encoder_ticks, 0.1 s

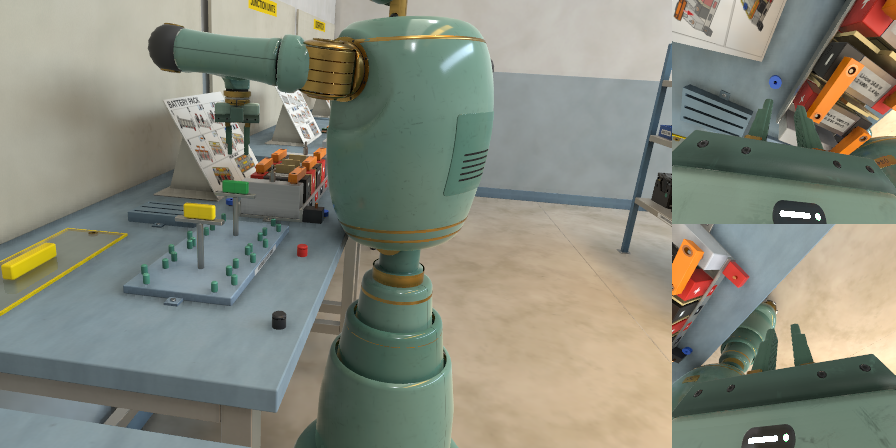R joints 118 87 -98 130 143 -124 87, 328 -379 230, -1 0 -100, -1 -100 0, 20. L joints 102 33 -99 106 124 -99 58, 448 118 151, -1 0 -100, -71 -71 1, 31. Torso joints 345. Base. Camera -599 1039 397, 58 -76 -30, -78 -62 5
3386,3039,936,3527,3677,635,3041,20,3209,2418,916,3256,3456,922,2712,31,345,0,0,2048

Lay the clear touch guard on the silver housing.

3386,3039,936,3527,3677,635,3041,20,3199,2508,914,3304,3440,918,2663,31,345,0,0,2048
